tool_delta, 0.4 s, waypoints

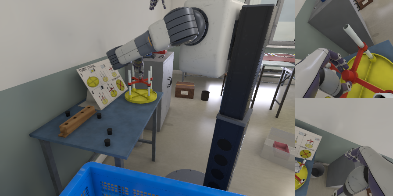R 69 -100 1303, 0 100 0, -78 0 63, 96, tips 15 -12 123, 21 106 124, 4 106 125, -13 107 122, -28 104 102. L -46 365 1210, -2 100 -1, -1 -1 -100, 29, tips 15 -23 124, 24 -68 125, 6 -68 125, -10 -43 56, -22 -42 51. Base. Camera 1273, 0 41 91, 100 -1 0

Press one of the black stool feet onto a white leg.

R500500500 L501536452500500495511t500504501i500493500m500493500r500502507l501502507 B500500500
